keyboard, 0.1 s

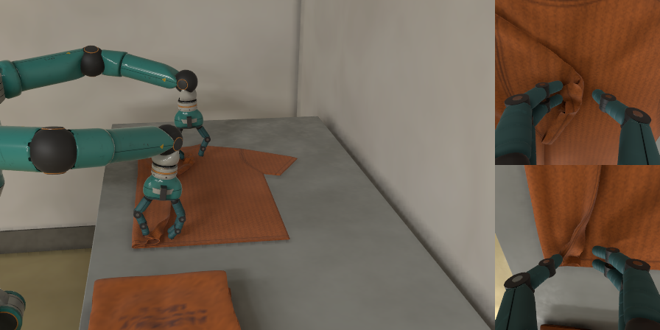R -210 730 1362, -12 99 -2, 98 13 15, 44, tips 0 -31 146, 12 30 146, -12 30 147. L -175 729 1882, 4 100 1, 99 -4 15, 44, tips 0 31 145, 12 -30 146, -12 -30 146. Base. Camera 763, 0 38 93, 100 -1 0

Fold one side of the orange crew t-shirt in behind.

-
